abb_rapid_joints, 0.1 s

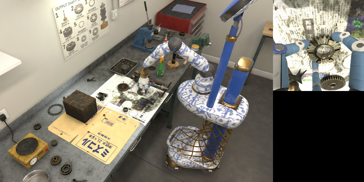R joints -38 45 -20 104 26 36 -58, 487 181 17, -1 1 -100, 51 86 1, 67, tips 0 -31 144, 44 14 146, -45 15 146. Torso joints 585. Base. Camera -254 1386 1248, 42 -62 -66, -82 -57 1
MoveAbsJ [-38.3,44.6,-20.4,104.0,26.1,36.1,-57.7], vmax, fine, tool0;
g_MoveTo 67.4;
Set_thumb [0.0,-31.2,143.7];
Set_index [44.4,14.5,146.0];
Set_middle [-44.9,14.8,145.8];
Set_torso [585.4];
Set_base [0.0,0.0,0.0];

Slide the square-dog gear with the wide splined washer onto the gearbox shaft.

MoveAbsJ [-39.0,41.7,-21.7,104.4,24.7,38.6,-56.5], vmax, fine, tool0;
g_MoveTo 52.3;
Set_thumb [0.0,-28.8,143.2];
Set_index [11.3,6.9,137.8];
Set_middle [-11.9,7.0,136.9];
Set_base [0.1,0.0,0.0];
